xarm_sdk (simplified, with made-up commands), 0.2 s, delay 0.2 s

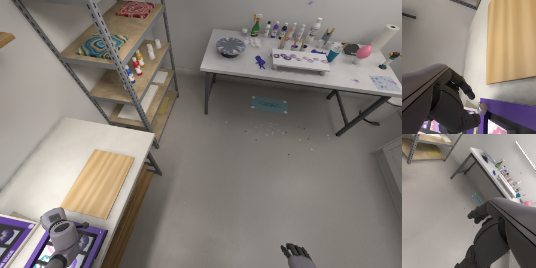R 213 -319 182, 0 -16 -99, 98 18 -3, 96, tips 15 -12 123, 26 105 124, 5 106 125, -16 106 122, -40 102 103. L 160 681 84, -32 55 -77, -73 -67 -17, 15, tips 15 -25 124, 22 -67 126, 5 -43 74, -11 -40 66, -27 -38 60. Base. Camera 228 14 956, 52 11 -85, 21 -98 0
right.set_servo_cartesian([213.4, -318.7, 181.6, -178.3, 9.1, 100.7])
right.set_gripper_position(850)
right.move_thumb(15.1, -12.1, 123.1)
right.move_index(25.9, 105.4, 124.4)
right.move_middle(5.0, 106.4, 125.3)
right.move_ring(-16.1, 106.2, 121.7)
right.move_little(-39.7, 102.0, 103.2)
left.set_servo_cartesian([159.7, 681.3, 84.1, -167.9, 37.7, -40.1])
left.set_gripper_position(131)
left.move_thumb(15.2, -25.3, 124.4)
left.move_index(22.2, -66.9, 125.7)
left.move_middle(5.0, -43.5, 74.3)
left.move_ring(-11.3, -39.9, 66.3)
left.move_little(-27.0, -37.5, 59.5)
base.move(0.0, 0.0, 0.0)

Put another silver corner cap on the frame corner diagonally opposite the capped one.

right.set_servo_cartesian([213.4, -318.6, 181.6, -178.3, 9.1, 100.7])
right.move_thumb(15.0, -12.0, 123.1)
right.move_ring(-16.1, 106.2, 121.8)
left.set_servo_cartesian([160.6, 687.3, 74.9, -167.8, 37.7, -40.1])
left.set_gripper_position(132)
left.move_thumb(15.4, -25.3, 124.4)
left.move_index(22.1, -67.1, 125.7)
left.move_middle(5.0, -43.6, 74.8)
left.move_ring(-11.3, -39.9, 66.7)
left.move_little(-27.1, -37.6, 60.0)
